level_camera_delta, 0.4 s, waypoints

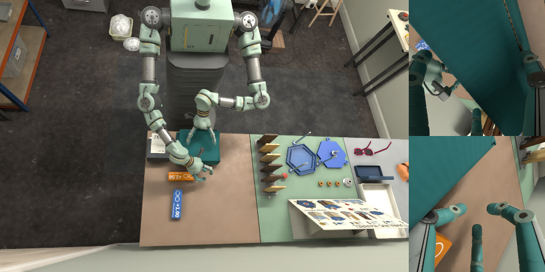R 190 1242 292, 67 72 -21, 27 -49 -83, 37, tips 0 -27 147, 23 14 146, -23 14 146. L 148 1169 466, 3 85 -53, -4 53 85, 142, tips 0 80 148, 72 -41 146, -71 -41 147. Base. Camera 1304, 13 92 38, 99 -14 0

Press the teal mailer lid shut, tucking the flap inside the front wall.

R500500500500500500501t500500499i500501500m500500500 L501495473516500502500t500499500i500500500m500501500 B500500500
